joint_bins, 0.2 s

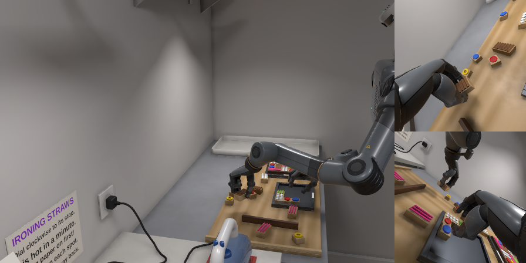R joints -7 13 -68 101 -66 -66 82, 383 67 95, 47 1 -88, 88 4 47, 35, tips 17 21 123, 26 73 125, 6 72 124, -13 40 66. L joints 18 42 -36 103 33 -55 18, 581 177 91, 0 0 -100, -90 44 0, 27, tips 17 -26 123, 26 -70 124, 6 -69 124, -13 -42 57. Torso joints 775. Base. Camera 280 1515 709, 33 -91 -26, -94 -33 -3

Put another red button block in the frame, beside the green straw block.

128 138 135 141 141 136 117 113 128 125 128 128 131 128 128 131 128 128 128 128 130 133 124 137 139 123 117 34 128 128 128 128 128 128 128 128 128 128 128 128 128 128 128 128
